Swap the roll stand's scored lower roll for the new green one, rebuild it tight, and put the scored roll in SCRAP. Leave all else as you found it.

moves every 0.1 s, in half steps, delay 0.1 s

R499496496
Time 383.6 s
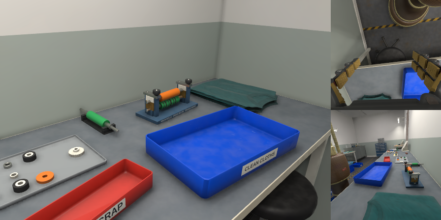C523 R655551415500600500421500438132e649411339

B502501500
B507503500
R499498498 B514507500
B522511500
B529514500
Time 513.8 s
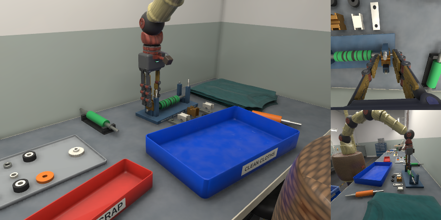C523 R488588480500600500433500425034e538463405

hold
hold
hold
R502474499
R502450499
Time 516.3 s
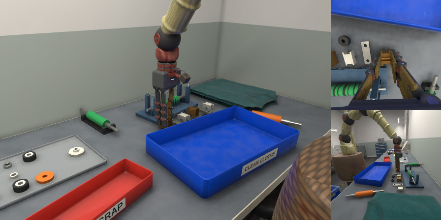C523 R501598458500600500433500425025e543453397

hold
hold
R502498499500500500514
R502496499
hold
hold
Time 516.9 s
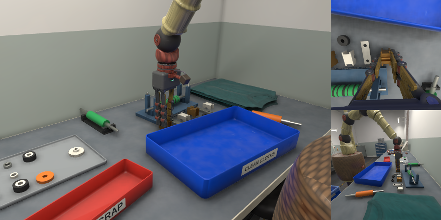C523 R501598458500600500433500425026e543453397

hold
hold
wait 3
R502472499
R502444499
R502408499
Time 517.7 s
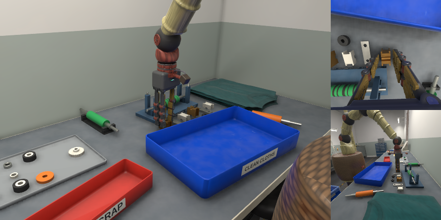C523 R501597458500600500433500425039e543452397

R503390497
R502380499
R501388504500496500511
R504418522499476498500
R505448543499452498500
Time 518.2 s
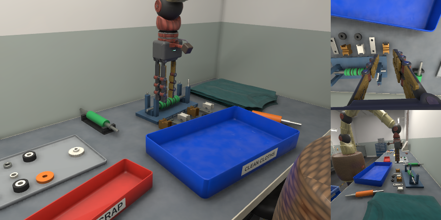C523 R501571458499600501434500425039e549438389

R506478564497428499500
R507490578498414501500
R509498584500406500500
R511496583502404499500
R508496582502404499500
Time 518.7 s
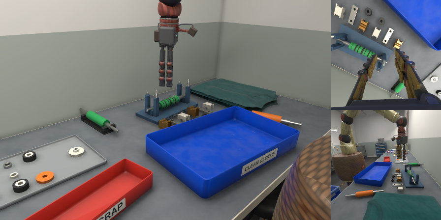C523 R502565474500600499490499401050e550442396

R508496580503406501500
R506502576503406501500
R508508569502410499500
R505522549502440499500
R503530526503472501500
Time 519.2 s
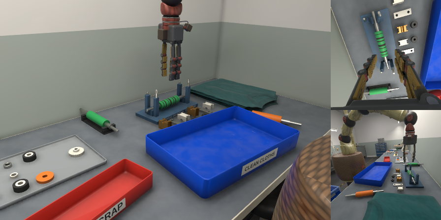C523 R504566495500600500566499425050e549456408

R502520506
R501504497
hold
hold
hold
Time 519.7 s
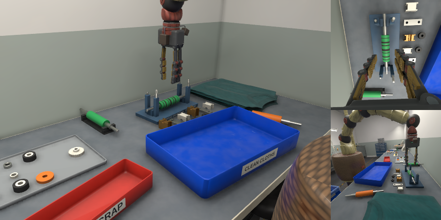C523 R504570498500600500575501434050e549460411

hold
hold
R501496496
hold
hold
hold
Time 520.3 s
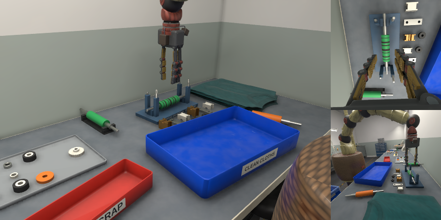C523 R504570498500600501575501434050e549460411

R499518498
R499540498
R499560496497500499500
R499560498
R501564497
R503562497
